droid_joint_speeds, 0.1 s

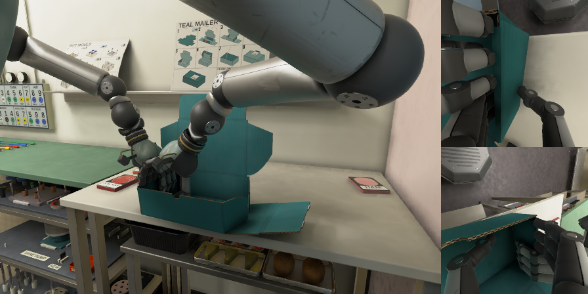R joints 53 50 -72 112 -55 -5 52, 457 -75 71, 5 59 -80, 6 80 59, 66, tips 0 -42 145, 23 41 147, 0 42 147, -23 42 147. L joints 85 22 -113 91 -39 3 63, 525 -33 41, 2 -46 -89, 10 89 -45, 7, tips 0 14 144, 23 -12 146, 0 -11 146, -23 -11 146. Torso joints 830. Base. Camera -68 -441 315, 91 35 -21, 36 -93 0

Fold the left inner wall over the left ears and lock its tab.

[0.23, 0.26, 0.22, 0.22, -0.29, 0.30, 0.21, 0.45, 0.000, -0.036, 0.000, 0.000, 0.052, 0.000, 0.000, 0.051, 0.000, 0.000, 0.037, 0.000, 0.00, 0.00, 0.00, 0.01, 0.00, -0.01, 0.01, 0.93, 0.000, 0.010, 0.000, 0.000, 0.000, 0.000, 0.000, -0.011, 0.000, 0.000, 0.000, 0.000, 0.000, 0.000, 0.000, 0.00]
